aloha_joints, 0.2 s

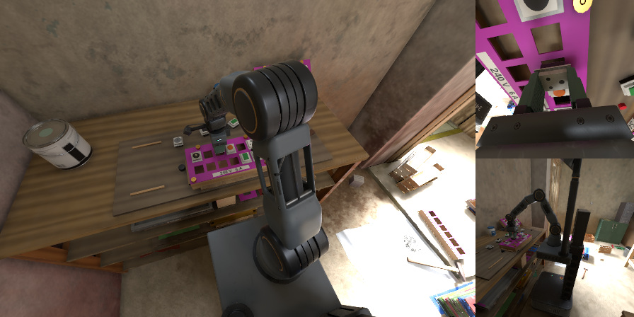R joints -11 23 111 0 46 -78, 476 81 105, 0 0 -100, 100 -2 0, 36. Torso joints 510. Base. Camera 9 145 677, 55 -17 -82, -30 -96 0
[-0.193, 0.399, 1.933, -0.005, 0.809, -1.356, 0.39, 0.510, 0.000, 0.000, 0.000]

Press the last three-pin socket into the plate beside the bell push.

[-0.192, 0.405, 1.937, -0.001, 0.798, -1.365, 0.00, 0.510, 0.000, 0.000, 0.000]
